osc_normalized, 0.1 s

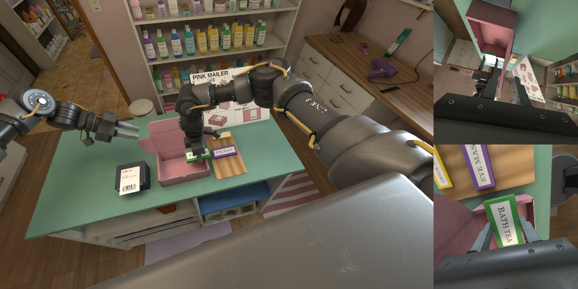R 524 -75 107, 0 0 -100, -100 6 0, 55. L 615 139 229, -8 -79 -61, 100 -7 -3, 30. Base. Camera 119 -23 733, 55 -19 -81, -32 -95 0

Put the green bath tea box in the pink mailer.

[0.009, 0.145, -0.009, 0.000, 0.000, 0.000, 0.09, 0.000, 0.000, 0.000, 0.000, 0.000, 0.000, 0.45, 0.000, 0.000, 0.000]
